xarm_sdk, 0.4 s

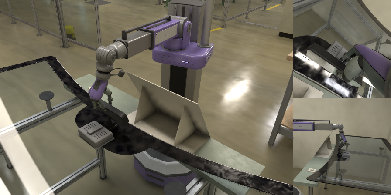R 744 -66 175, -34 11 -93, 89 -29 -36, 24, tips 15 25 122, 24 64 123, 6 64 123, -8 29 64, -17 31 56. Base. Camera 1524 491 808, -77 -36 -53, -42 91 1
arm.set_servo_cartesian([743.7, -65.8, 175.1, -159.2, 0.2, 71.7])
arm.set_gripper_position(216)
arm.move_thumb(14.5, 25.0, 122.4)
arm.move_index(23.8, 63.6, 123.0)
arm.move_middle(6.1, 63.8, 123.5)
arm.move_ring(-7.7, 29.1, 64.3)
arm.move_little(-17.1, 30.9, 56.2)
base.move(0.0, 0.0, 0.0)

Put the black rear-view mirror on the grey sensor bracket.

arm.set_servo_cartesian([749.1, -66.9, 192.5, -159.0, 0.1, 71.7])
arm.set_gripper_position(243)
arm.move_thumb(14.2, 23.4, 122.4)
arm.move_index(22.7, 64.7, 123.2)
arm.move_middle(5.5, 65.1, 122.9)
arm.move_ring(-7.8, 29.1, 63.1)
arm.move_little(-16.6, 31.0, 56.8)
base.move(0.2, 0.0, 0.0)
